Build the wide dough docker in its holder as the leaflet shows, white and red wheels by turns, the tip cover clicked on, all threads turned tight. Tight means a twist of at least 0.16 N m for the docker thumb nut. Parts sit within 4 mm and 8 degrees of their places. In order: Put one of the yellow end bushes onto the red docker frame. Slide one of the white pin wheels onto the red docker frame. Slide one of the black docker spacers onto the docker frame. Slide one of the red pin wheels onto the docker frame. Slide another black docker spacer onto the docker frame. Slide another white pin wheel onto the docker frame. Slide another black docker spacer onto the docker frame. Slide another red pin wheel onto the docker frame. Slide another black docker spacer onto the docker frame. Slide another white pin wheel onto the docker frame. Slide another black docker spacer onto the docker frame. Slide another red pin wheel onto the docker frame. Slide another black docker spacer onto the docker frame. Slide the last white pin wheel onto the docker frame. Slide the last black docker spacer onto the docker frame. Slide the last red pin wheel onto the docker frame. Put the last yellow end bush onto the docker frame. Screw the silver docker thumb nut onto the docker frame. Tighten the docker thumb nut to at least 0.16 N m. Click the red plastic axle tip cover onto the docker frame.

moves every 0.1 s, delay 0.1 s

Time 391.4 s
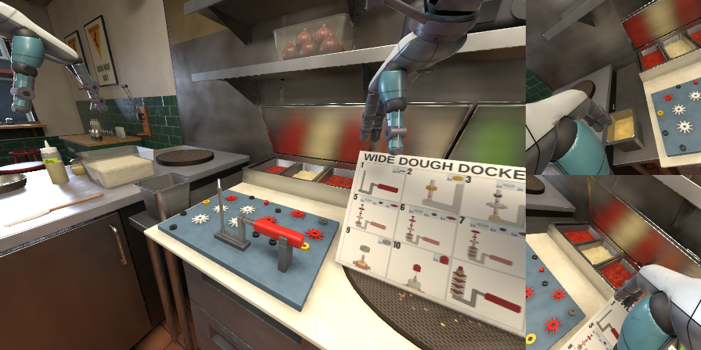C519 R555517343499600500522500598119t521486652i530630654m506630655e639509258 L391501362499600500478500402119t521514652i530370654m506370654e337529275 E512519

hold
R500499500
R500498500e499503504
R500496500e498505507 L500501500
R500494500e498504507
R500492499e498502506 Le498496496
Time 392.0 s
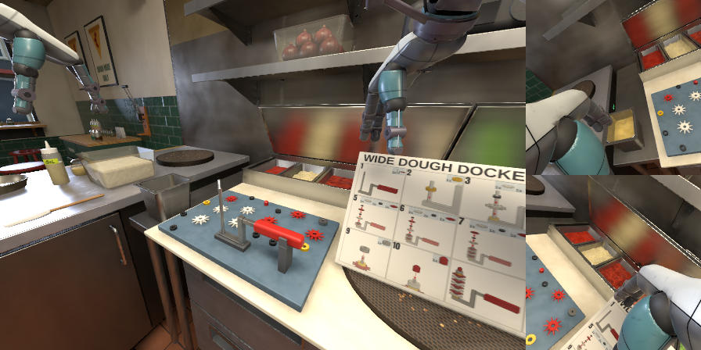C519 R555517343499600501522500598119t521486652i530630654m506630655e638511260 L391502362499600500478500402119t521514652i530370654m506370654e337530275 E512519

R500490499e498500506 Le497495495
R500489500e497498506 Le497494494
R499487500e497496505 Le496492492
R499486500e497494505 Le496492492
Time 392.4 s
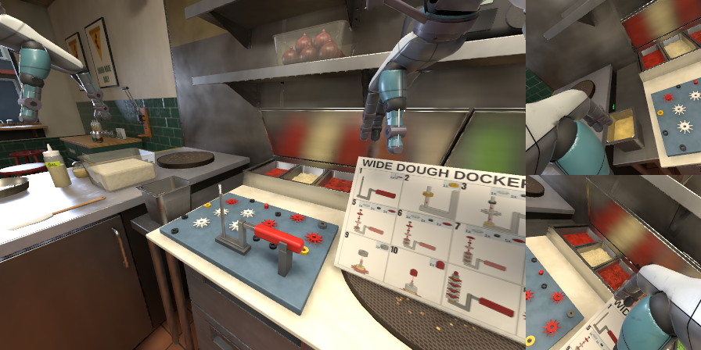C519 R556517344499600501522500598119t521486652i530630654m506630655e638515263 L391506363499600500478500402119t521514652i530370654m506370654e336532274 E512519

R500484500e497492504 Le495490491
R500483500e497491504 Le495489490
R500482500e497490504 L500501500e495489490
R500480500e497487503 Le495488490
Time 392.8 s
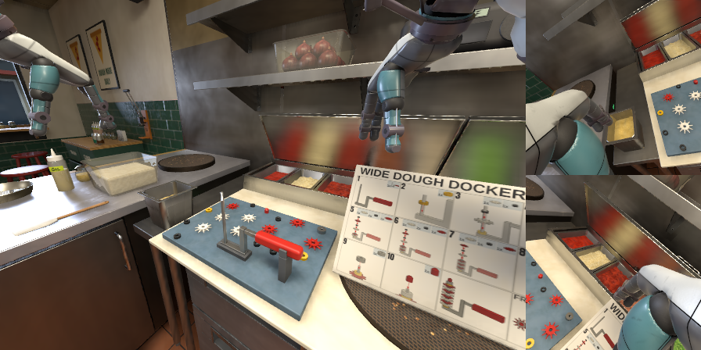C519 R556517345499600501522500598119t521486652i530630654m506630655e637518266 L392513365499600500478500402119t521514652i530370654m506370654e335534272 E512519

R500479500e497486503 Le495487489
R500479500e496486503 L500501500e495486488
R500478500e496486503 Le495486489
R500478500e496485503 Le495486489
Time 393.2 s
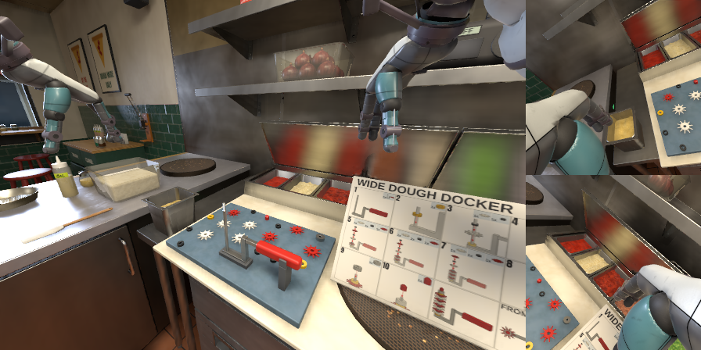C519 R556517347499600501522500598119t521486652i530630654m506630655e636522270 L392522367499600500478499402119t521514652i530370654m506370654e333538269 E512519

R500475500e496482502 Le495484488
R500476500e496482501 Le495483488
R500476499e496483501 Le496484489
R499476499e495485503 Le496486490
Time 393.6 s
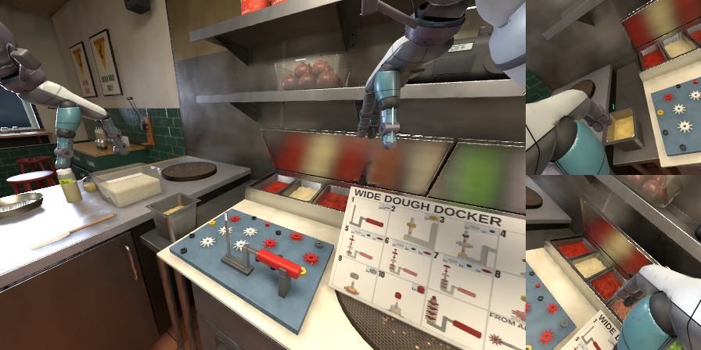C519 R557516350499600501522500598119t521486652i530630654m506630655e634524273 L393532369499600500478499403119t521514652i530370654m506370654e332541267 E512519

R500477500501500500500e495484502 Le497485490
R500479501e497484500 Le497484490
R500482500e497484499 Le497485491
R500484499e497485499 Le497485492
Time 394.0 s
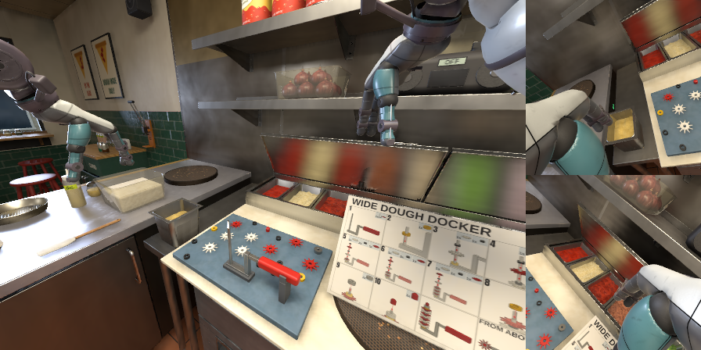C519 R558515352499600501522499598119t521486652i530630654m506630655e633526276 L393541372499600500478500403119t521514652i530370654m506370654e331543265 E512519

R500482499e496485499 Le497484491
R500480500e496483499 L500500500e497482491
R499480500e496483498 Le497481491
R500483500e496484497 L500500500e497480491
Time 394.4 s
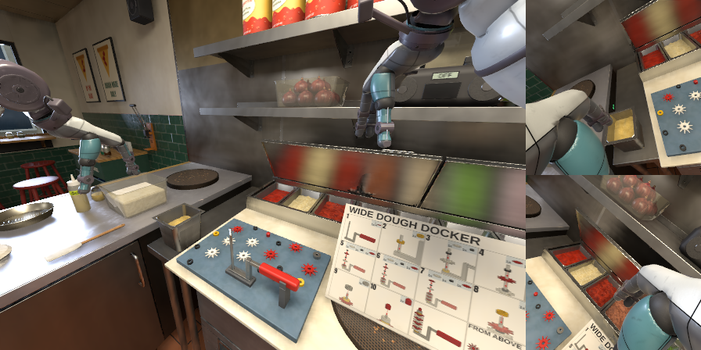C519 R558516355499600501522499598119t521486652i530630654m506630655e633529279 L394550375499600500478499403119t521514652i530370654m506370654e330546265 E512519

R500484500e497484495 L500499500e497479490
R501486500e497484494 Le498479490
R501488500e497488496 Le498482492
R500491501e496492498 L500500500e499487494
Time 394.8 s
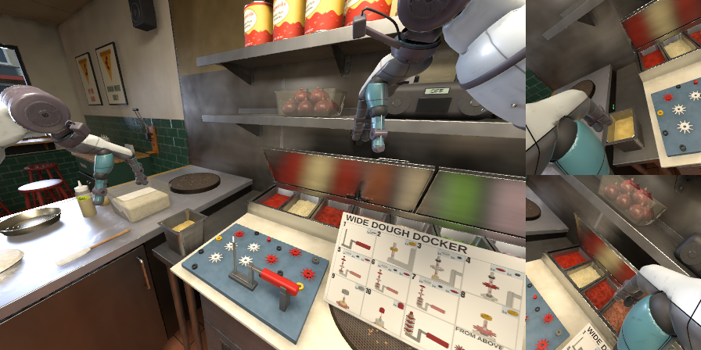C519 R559520360499600501522499598119t521486652i530630654m506630655e632531282 L395559380499600500478499403119t521514652i530370654m506370654e330547266 E512519

R500492501e495494500 Le499491496
R500492501e495495500 L500498500e499492496
R500495501e495497501 Le499493497
R500497500499500500500e496501502
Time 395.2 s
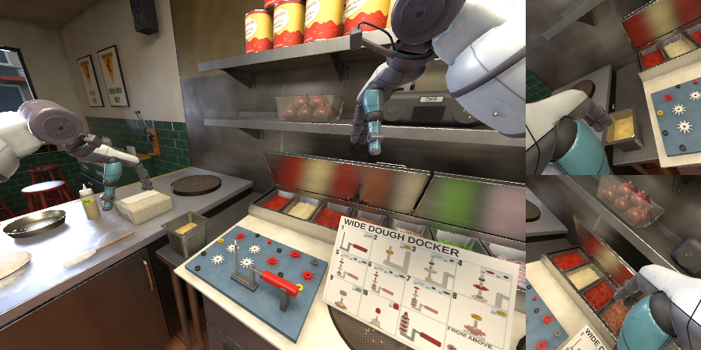C519 R561522365499600501522499598119t521486652i530630654m506630655e632536286 L396567384499600499478499403119t521514652i530370654m506370654e331549268 E512519

R500499500e496503503
R500500501e497502503
R500500501e499501501
hold
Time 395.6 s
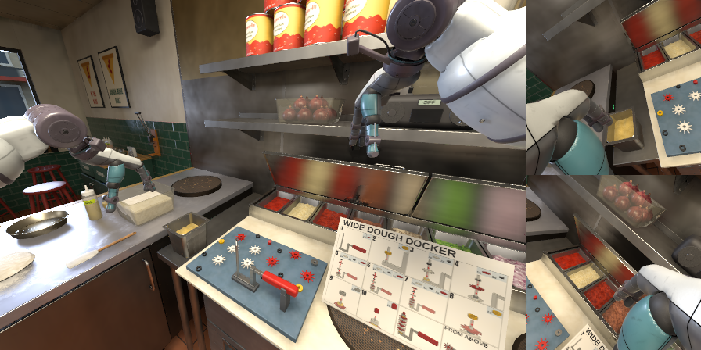C519 R561524367499600500522500598119t521486652i530630654m506630655e631539288 L397568386499600500478500403119t521514652i530370654m506370654e331549269 E512519

hold
hold
B500501499
B500503497
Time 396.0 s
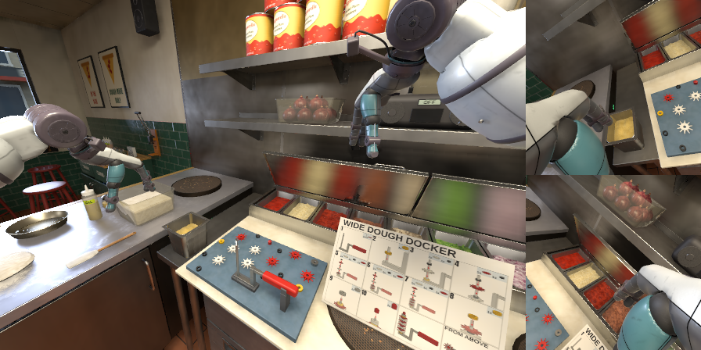C519 R561524367499600500522500598119t521486652i530630654m506630655e631539288 L397568386499600500478500403119t521514652i530370654m506370654e331549269 E512519

B501507495
B501511492
B502515490
B502518487
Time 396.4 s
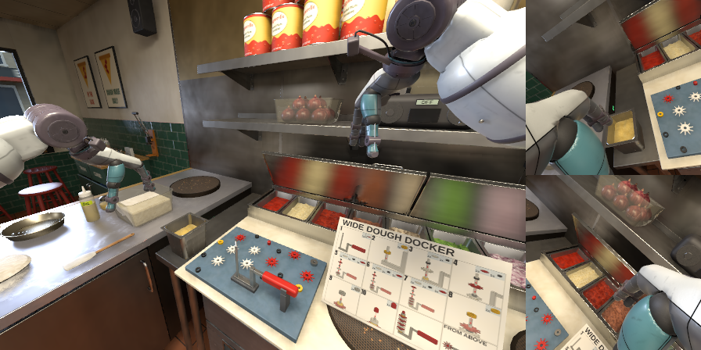C519 R561524367499600500522500598119t521486652i530630654m506630655e630539288 L397568386499600500478500403119t521514652i530370654m506370654e330549269 E512519

B502521485
B503524482
B503527480
B504529478
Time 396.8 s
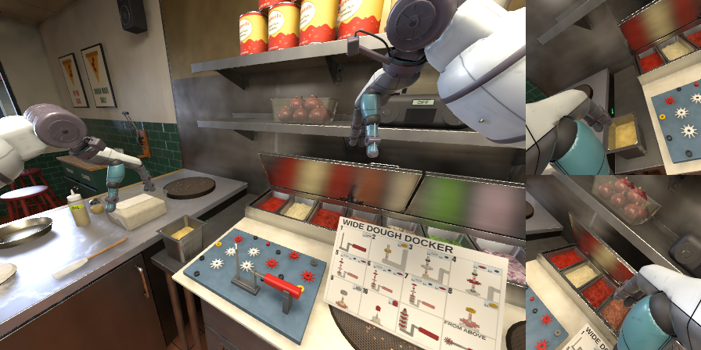C519 R561524367499600500522500598119t521486652i530630654m506630655e630539288 L397568386499600500478500403119t521514652i530370654m506370654e330549271 E512519

B504531477
B504534475
B504536474
B505537473
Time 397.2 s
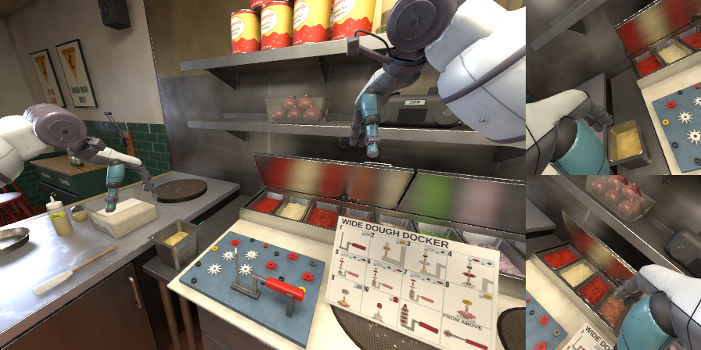C519 R561524367499600500522500598119t521486652i530630654m506630655e630539288 L397568386499600500478500403119t521514652i530370654m506370654e331549269 E512519

B505538472
B505539471
B505540470
B505540470
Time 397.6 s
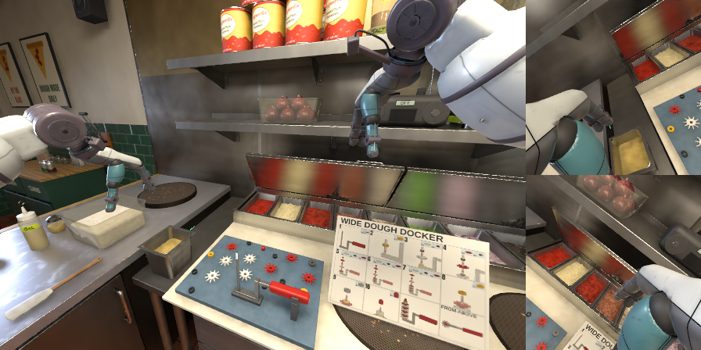C519 R561524367499600500522500598119t521486652i530630654m506630655e631539288 L397568386499600500478500403119t521514652i530370654m506370654e331549269 E512519

B505540471
B505539471
B505538472
B505537472
